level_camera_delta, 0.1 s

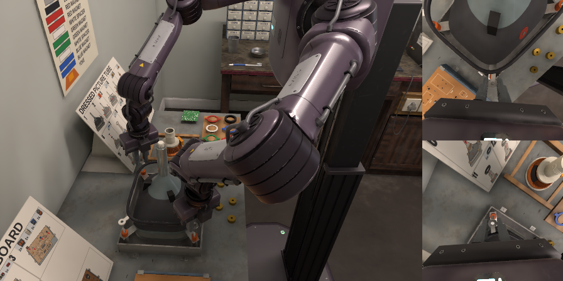R -214 713 807, -7 99 11, 82 0 58, 19. L -29 715 551, -8 99 12, 82 0 58, 19. Base. Camera 834, 1 61 79, 100 -2 0

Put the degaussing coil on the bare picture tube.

R500510502500499500493 L499508501500500500493 B500500500
